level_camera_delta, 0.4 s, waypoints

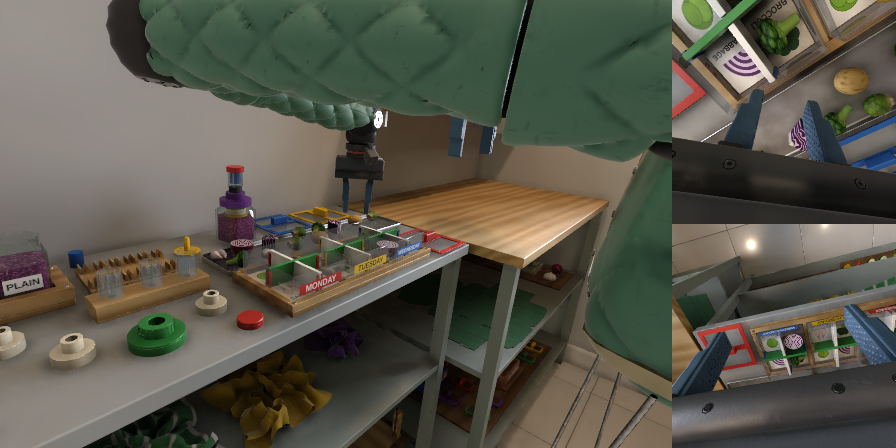R 240 55 688, 0 100 0, -69 0 -73, 110. L 62 231 911, 0 100 -1, -100 0 1, 39. Base. Camera 1164, 2 29 96, 100 -6 0

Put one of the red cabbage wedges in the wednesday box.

R500500500 L483501532500446501500 B500500500
